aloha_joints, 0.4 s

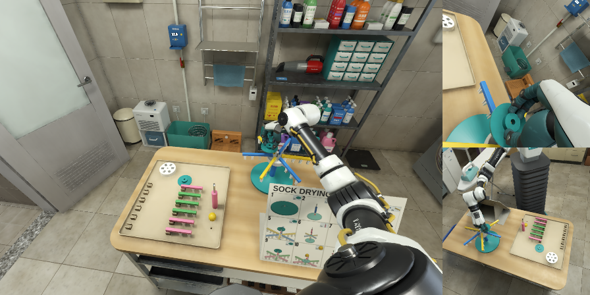R joints 22 50 80 55 -69 -12, 505 -543 238, 0 1 -100, 100 6 0, 22, tips 15 27 124, 24 64 125, 6 64 125, -10 42 56, -22 42 51. Torso joints 440. Base. Head -30 42. Camera 64 -48 790, 64 -37 -67, -50 -87 0
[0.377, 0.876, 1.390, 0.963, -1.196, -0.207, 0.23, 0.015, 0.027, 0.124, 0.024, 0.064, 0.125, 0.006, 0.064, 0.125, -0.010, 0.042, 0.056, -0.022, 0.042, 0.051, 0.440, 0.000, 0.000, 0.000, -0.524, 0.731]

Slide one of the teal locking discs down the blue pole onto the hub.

[0.454, 0.953, 1.217, 0.961, -1.167, -0.177, 0.07, 0.017, 0.043, 0.119, 0.023, 0.056, 0.123, 0.006, 0.058, 0.122, -0.010, 0.042, 0.056, -0.021, 0.041, 0.052, 0.440, 0.000, 0.000, 0.001, -0.524, 0.732]
